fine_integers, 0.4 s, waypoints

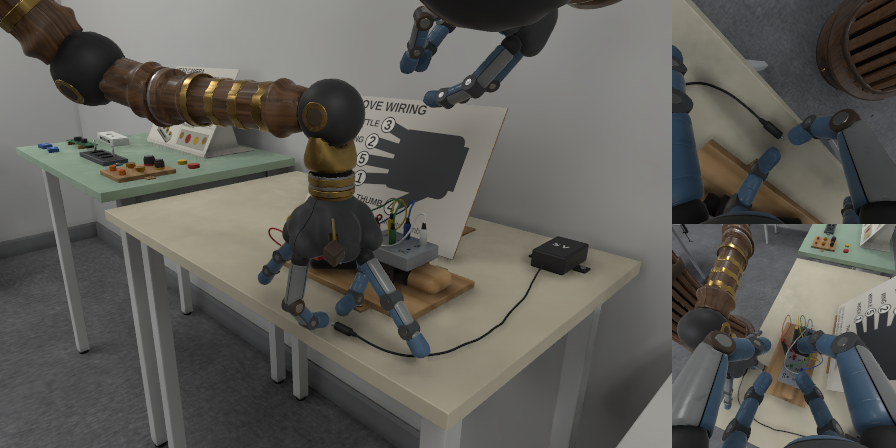R 681 -226 332, -25 71 -65, 82 -20 -54, 56, tips 0 -37 179, 38 0 179, 0 38 179, -38 0 179. L 517 -203 14, 0 0 -100, -100 -6 0, 22, tips 0 21 163, 146 0 158, 0 -21 163, -146 0 157. Base. Camera 89 -667 373, 65 69 -33, 73 -69 0
68120,-22567,33249,-19400,-12263,-2295,5578,0,-3746,17925,3782,6,17884,-37,3792,17900,-3803,0,17880,51710,-20338,1406,22869,-21531,-5,2181,0,2076,16304,14568,33,15780,-21,-2065,16309,-14589,11,15741,0,0,0

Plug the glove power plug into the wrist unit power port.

68123,-22567,33251,-19398,-12263,-2295,5585,0,-3755,17924,3735,6,17879,-45,3781,17904,-3834,0,17871,51660,-20296,241,22868,-21520,62,2158,0,2094,16308,14490,36,15833,-24,-2078,16305,-14594,11,15735,-8,-1,-4
